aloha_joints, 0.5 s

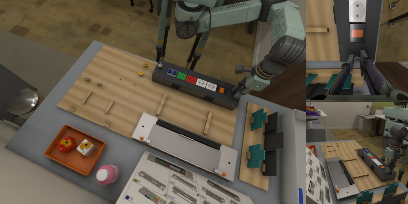R joints -104 107 72 111 67 100 86, 530 292 86, 0 0 -100, -99 15 0, 15. Torso joints 601. Base. Camera 920 -17 624, -42 -7 -90, -24 97 4
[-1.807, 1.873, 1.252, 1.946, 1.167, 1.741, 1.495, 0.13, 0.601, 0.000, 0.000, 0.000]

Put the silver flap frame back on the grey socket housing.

[-1.808, 1.873, 1.252, 1.947, 1.168, 1.741, 1.494, 0.25, 0.601, 0.000, 0.000, 0.000]
